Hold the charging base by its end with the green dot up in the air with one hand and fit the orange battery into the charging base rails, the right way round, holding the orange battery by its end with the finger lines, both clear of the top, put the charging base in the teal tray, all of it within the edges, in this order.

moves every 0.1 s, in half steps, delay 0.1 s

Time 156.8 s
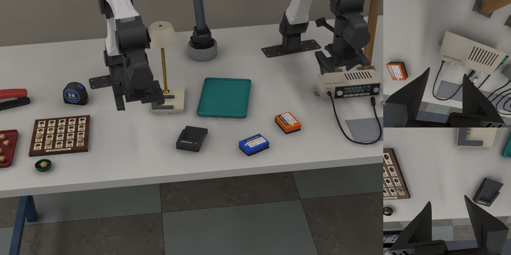C537 R453755610501600502597499525075 L595756647499600501597501525075

hold
R502502502504508498500 L486504491500504500500
R504508504510520494500 L465510479498508500500
R506508502512532490500 L439514468498514498500
R504506496512540488500 L418514459496520498500
R504502494512546488500 L402514456492522498500
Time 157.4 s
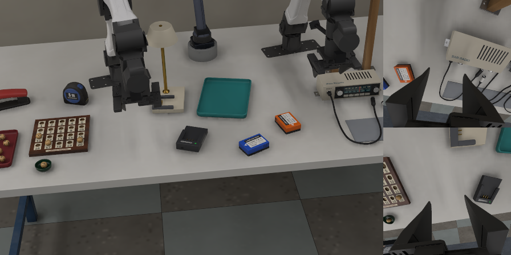C537 R453755611506600506599494511075 L587757644499600500598501521075

R504500494514550489500 L398512456490522498500
R506498496518550489500 L394512454486524497500
R506498496521552487500 L392512452484524497500
R506498494520550489500 L392512454482522497500
R504498494522550489500 L392512454480520497500
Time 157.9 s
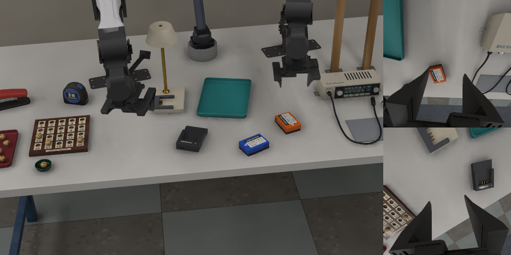C537 R454755609519597513594486469075 L561759635499600491600501498075

R506500490520548489500 L392512456480518499500
R507504484520548489500 L390514456480516501500
R505504480520548491500 L388514456478514501500
R505504478520546491500 L388512458476514503500
R505504480520544489500 L386512458476512505500
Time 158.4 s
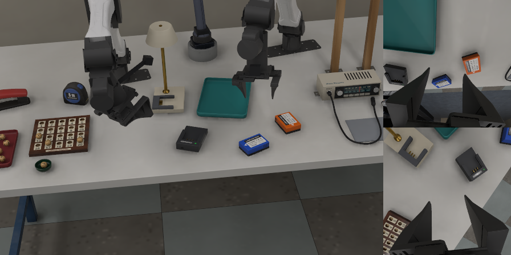C537 R455755606533593517573486433075 L535761625496597474599500483075

R503504482520540491500 L388512458476510505500
R503504482518534493500 L386514458474510507500
R503504486516528493500 L385516460474510507500
R500504490512518494500 L389518460474508507500
R500502494508510496500 L399518462476506507500
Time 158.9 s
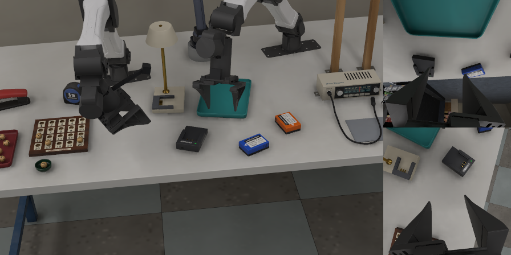C537 R456755602543588517551492414075 L508764616487589456596501473075

R500502498 L413518471478504507500
L427516477482504505500
L449512484488502504500
L470508489
hold
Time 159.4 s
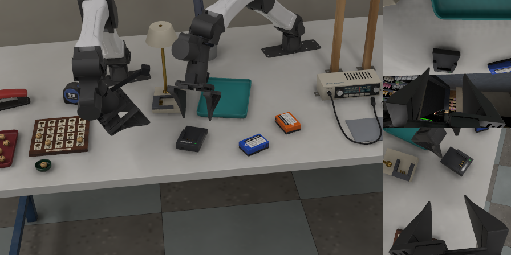C537 R456755601544588517549492413075 L492766611481581445595501469075

L490506494
hold
hold
L494510500500498504500
L496514502502494510500
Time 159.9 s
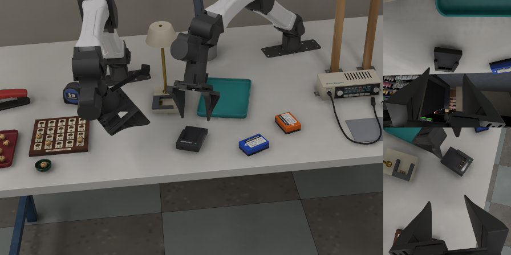C537 R456755601544588517549492413075 L491766611481581444595501469075

L498522508504494512500
L500518510502494510500
L500516502500494508500
L498522498498496506500
L496522494
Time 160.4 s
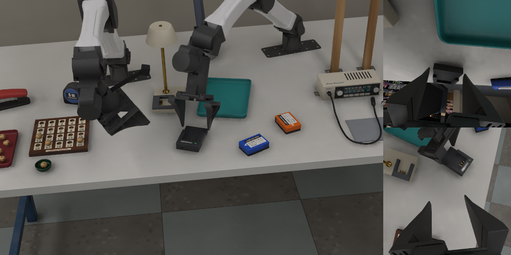C537 R456755601544588517549492413075 L491776613480583447596506474075

L498518494
L498510496
L500508496500498504460
L502510494500498504460
L500510496500498502460
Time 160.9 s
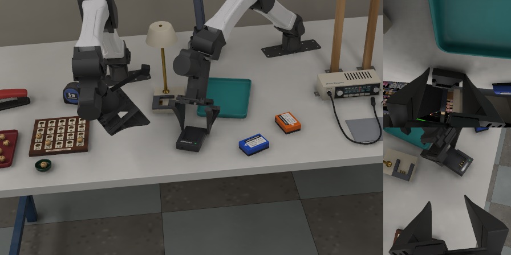C537 R456755601544588517549492413075 L491779613479582446596507474066

L500508496500498502490
L500508496500498502490
L500508496500498502490
L502510496
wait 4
L486466487488504504500
L475426481476510503500
L469406483474520501500
L458402492476534503500
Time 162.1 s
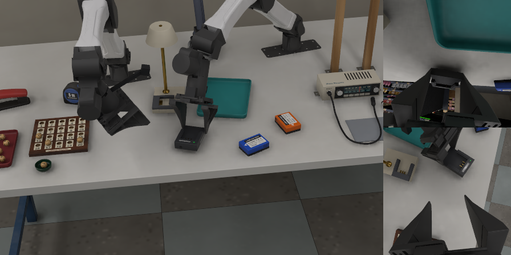C537 R456755601544588517549492413075 L490776612479580444595504469065

L454424496488544508500
L456450498498548512500
L446460506498554512500
L445476514494558506500
L459500518496554500500
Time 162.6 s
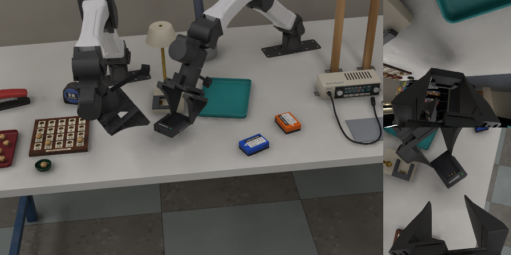C537 R456755601544588517549492413075 L480767615456577455576505435064

L469518521500548496500
L477528519502540498500
L481526513504532502500
L484528509502522504500
L486530501
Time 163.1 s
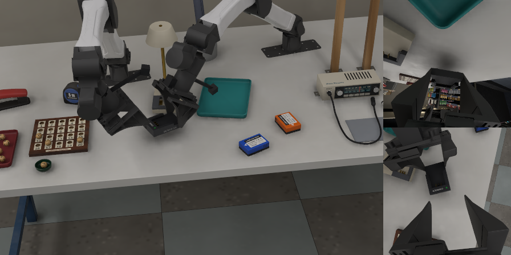C537 R456755601544588517549492413075 L476772619445579473550506414065

L490528496
L492526496
L498530500502502500500
L502532504504502498500
L500524504
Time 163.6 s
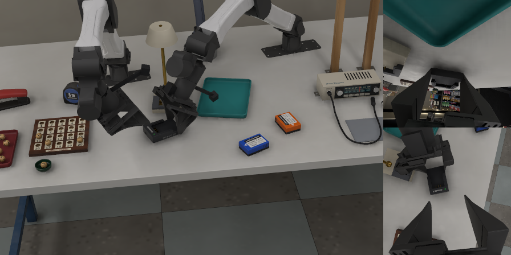C537 R456755601544588517549492413075 L476778620444579474549506413065

hold
hold
L502524502502502498510
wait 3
R502504502 L502518502
R510510512506502498500 L500486498500500502500
R517518523508500496500 L498454498498500504500
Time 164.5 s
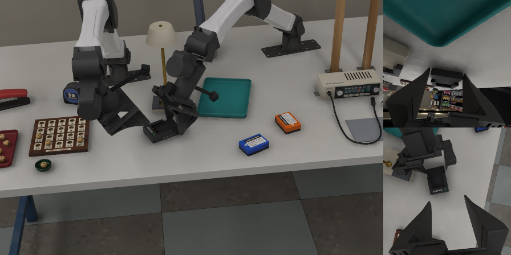C537 R456755601544588517549492413075 L476778620444579474549506413075

R521524533508500498500 L498444500500500502500
R525522533506500498500 L504442500502498500500
R525518533502500498500 L532428491494484498500
R521518529502500498500 L566424491488470494500
R517516525 L600438496492454490500
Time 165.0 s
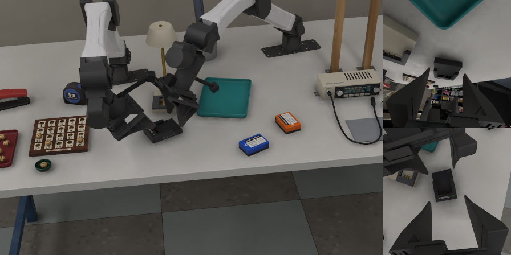C537 R460763609544586525550500413075 L478769619446580473552505414075

R515514517500500500500 L614460496498446494500
R512506510 L620482499504438498500
L620496501504434502500
L618498500500434504500
L616496502496436504500
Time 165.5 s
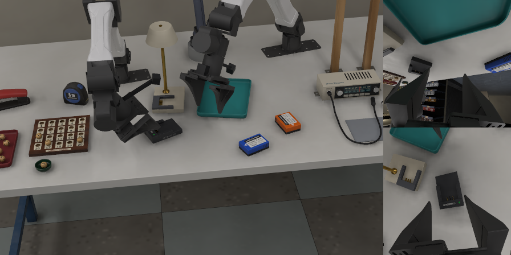C537 R462767613544585528550502414075 L505764620469584455584502446075

L616490500490438502500
L620488503484438497500
L618488502478438497500
L616492502478436499500
L608494504478440503500
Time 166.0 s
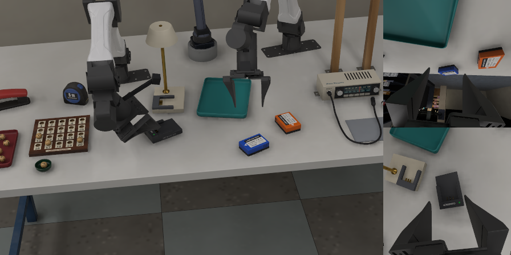C537 R462767613544585528550502414075 L533765621498580440600499495075

L598494504478446507500
L582492505480454509500
L564492504482462509500
L540492502488478506500
hold
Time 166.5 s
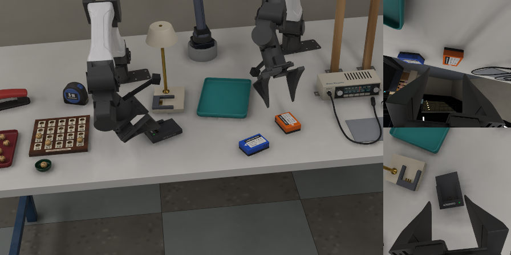C537 R462767613544585528551502414075 L555766623522571433593506536075

hold
hold
R500506500494500498500 L506514498498494502500
R500520502494500496500 L506536498502494500500
R502530502494498496500 L506546496
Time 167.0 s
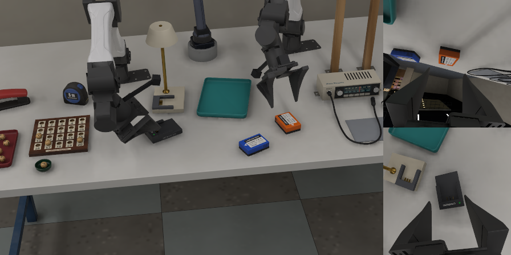C537 R462769613544585527550502414075 L556767623523571434592507540075

R500532498494498496500 L506546494
R500538498 L508548498
R502542502 L508550502
R502538502 L508542502
R500530502 L508530500
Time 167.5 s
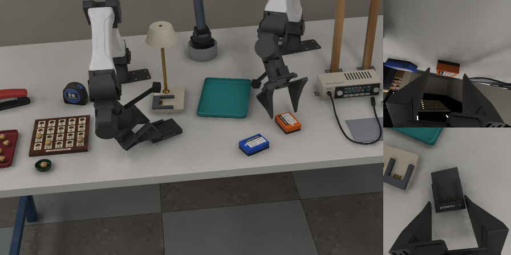C537 R462776613545586525551498414075 L556776623524571434592506540075

R500522502 L506520500
R502516502 L508518500
R502512502 L508516502
hold
hold
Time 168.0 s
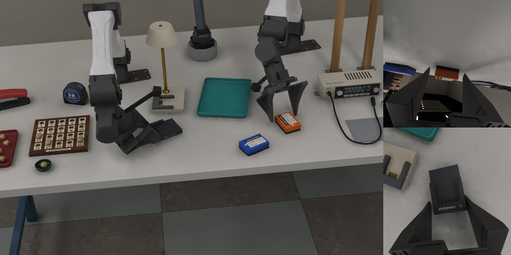C537 R462778613545586525551498414075 L556778623524571434591507540075

R502510502500500498460 L508512500500496500460
R502510502500500498460 L506510500500496500460
R500508504502500498460 L506510502500496498460
R500508504502500498490 L506510502500496498460
R502508504502500498490 L510510500502496498490
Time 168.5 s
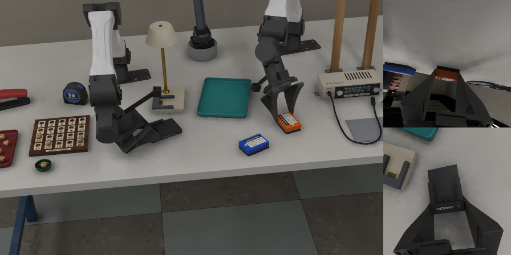C537 R462778613545586525551498414065 L556778623524571434591507540048

R502508504502500498490 L510512500502496498490
L506510502502498498490
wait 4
R510486510504502494500 L498488504498504496500
R517464515506504492500 L490462506492510494500
R519446515506508492500 L482428501488520492500
R522432511502508494500 L468398497484532489500
R526422509498508494500 L450392498488544492500
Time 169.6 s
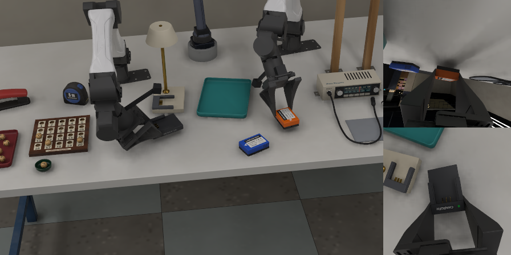C537 R464774615547584526549500413065 L554773624521569431595503531048

R532420513 L434404503496554496500
R539426522500504496500 L424436509506558502500
R547436530500500496500 L419464515514558505500
R555448530498496494500 L417470519512560504500
R559456532496494494500 L415466517508562506500
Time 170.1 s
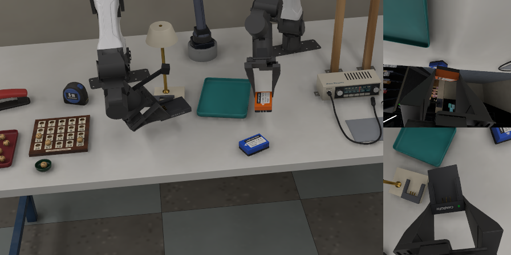C537 R471762618548584524548498412065 L539761629490575434599502487048

R553462534502496494500 L419466519504562506500
R547464534506498494500 L423464519500562506500
R539468529 L425460521498564508500
R531472525504500494500 L427458521496564512500
R519476519 L431456519492558512500
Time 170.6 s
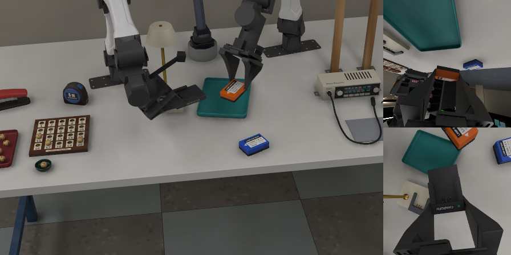C537 R482757624547584527551499414065 L521754635456576452579508439048

R512480512 L437456516488552512500
L448460512488542510500
L458468508490532508500
L470478503492520506500
hold
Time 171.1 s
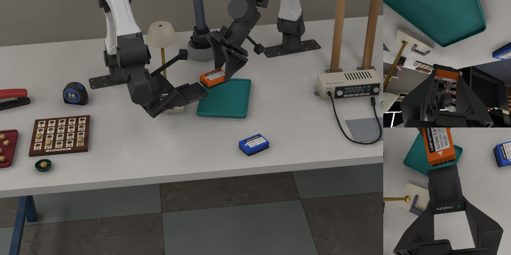C537 R483756625548583528552499414065 L511748640437570467553507416048

hold
hold
L482490491500504502500
L474494487
L471496485500506500500
L471498485502506498500
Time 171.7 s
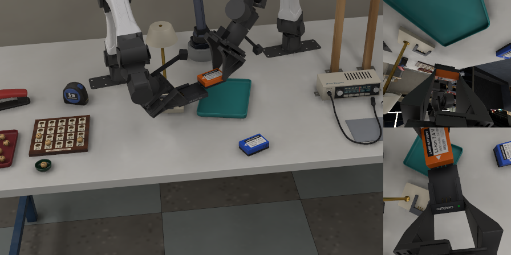C537 R483756625548583528552499414065 L509748639437571468551508415048

L473496485
L478496487498504500500
L484496491
L486496489
hold
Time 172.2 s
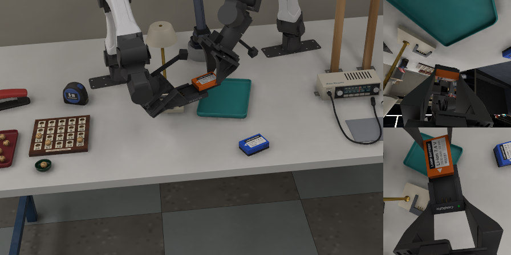C537 R483756625548583528552499414065 L505750637437573472549509414048

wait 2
R508482508 L486490495496502506500
L482490497496500510500
L478500495498500510500
L478508495
R510482508 L478496493494502510500
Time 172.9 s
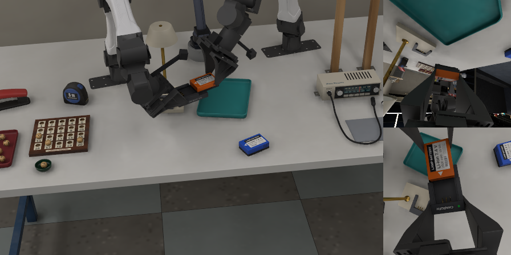C537 R483756625547584528552499414065 L504750637436571471550510414048

R510480508 L474486491489502516500
R512478510504500492500 L465484485489502516500
R518476513 L455480476489502516500
R521472515507500486500 L449476470
R525468517 L443472466487504514500
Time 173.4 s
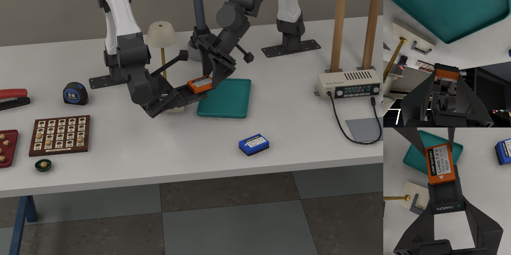C537 R482757625546584528551500414065 L501751636434568470550510414048

R525468519507498484500 L447468466486504509500
R525470519507498484500 L455466468486504509500
R521470517 L463466473488504510500
hold
hold
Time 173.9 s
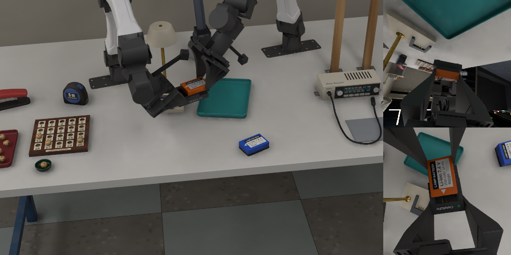C537 R483756626547584528552500414065 L497751633434569470549510413048

hold
R537458533515498479500 L437440462473506525500
R552446548521496473500 L410410449461510539500
R562436558527496467500 L388384440452516546500
R572428567531494463500 L370360433442520554500
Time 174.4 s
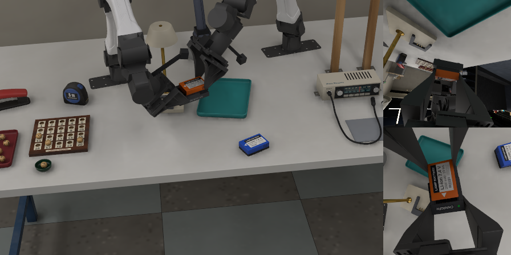C537 R484755626548582530551501414065 L495750633433567470549511414048

R579420575536494457500 L353334430432524561500
R587412583540492453500 L341310428421528569500
R591408588542492452500 L337298428417530571500
R593404590 L335290428415532573500
R593404592 L335288428
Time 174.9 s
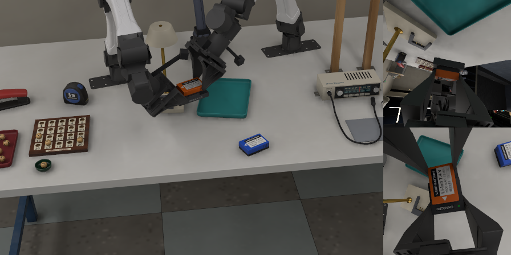C537 R484755627549582530551501414065 L493749632432566469549511414048

hold
L335288430
R591406590 L339296430417530573500
R577420577534492459500 L362336437430524559500
R560436560525494467500 L390382446446518546500
R542452544519494475500 L423424459465512531500
R527466529511496482500 L455462474479506515500
R513476517504498490500 L480490489494502506500
R502484504500500496500 L502510502504498496500
R498488500496500498500 L512520510508496492500
R494490498496500500500 L517524515512494488500
R494490498 L519526517
hold
R498490498
hold
L515524515
R500486498496500496500 L508518508508496494500
R504484500496500494500 L500510502504498498527
L498510500504498500500
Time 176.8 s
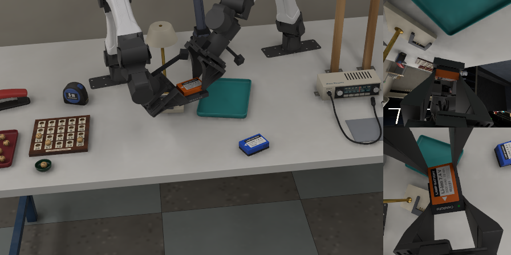C537 R483756626548583529550501413065 L495750632433569471550511414048

R504484500498500494500
hold
L500506502
R506480502498500492500 L514496509502500500500
R510480504500500490500 L527484519
R527484519504496490500 L547472528
R545492536506492488500 L561460534502498500500
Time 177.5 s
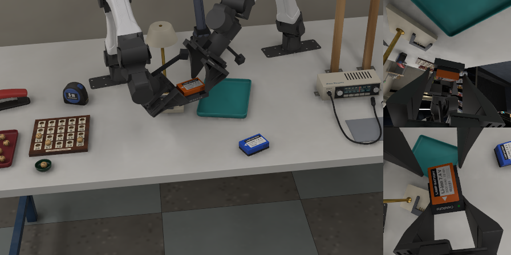C537 R483756626548583529550501414065 L496750633433569471550512414075

R564506552510488490500 L566462555512484494500
R572516559510486492500 L567474579524468489500
R578516559508484490500 L571484591531458483500
R580518561506482490500 L572490595531456481500
R578518561504484490500 L567492593527460481500
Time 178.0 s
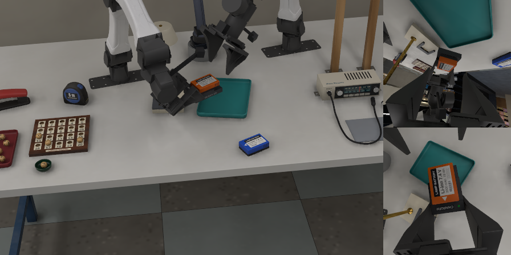C537 R495760636545581537560503420065 L511744646443577470565519427075

R570516555504486490500 L557494580521466485500
R556512546504488490500 L544494564514472489500
R545506536504490490500 L532496547510480490500
R529498525 L519498531506488494500
R517494515
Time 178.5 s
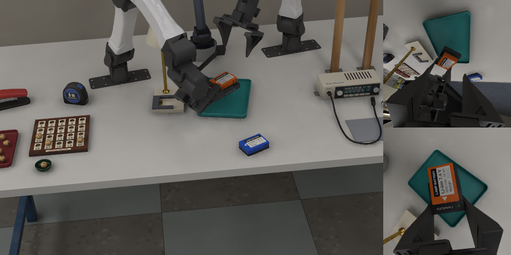C537 R509766647542581541570499429065 L523742662461587470584521450075

hold
L506500510
R512490506
R514500509506500492500
R516512513504498492500
R516520513502496492500
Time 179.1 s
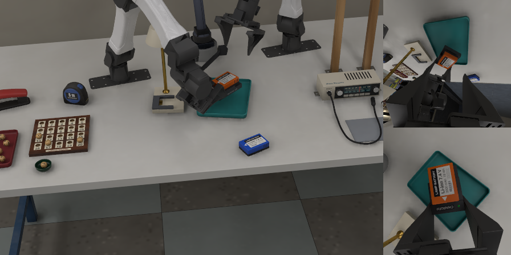C537 R510767648542581541571499430065 L524742663461587470585521452075

R516522511502496492500
R512524506
R508522506
R508516508
R508510508
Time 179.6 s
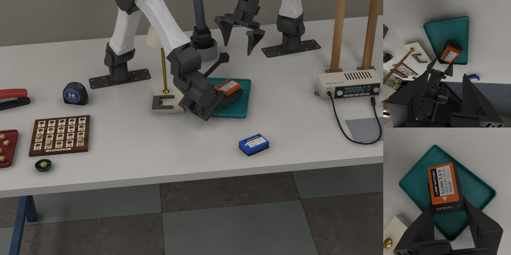C537 R511775649542581541572498431065 L524742663461587470585521452075

R504510504502498498500
R500512504500498500500
hold
R500510504
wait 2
R500512504500498500510
hold
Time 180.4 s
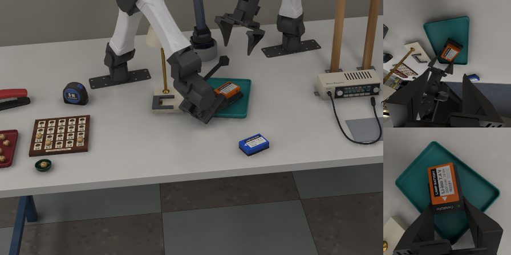C537 R511777649541581541573497431065 L524742663461587470585521452075

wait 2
R500498500500500502500
R500478492498502500500
R500452488496504500500
R504428488
R504414488
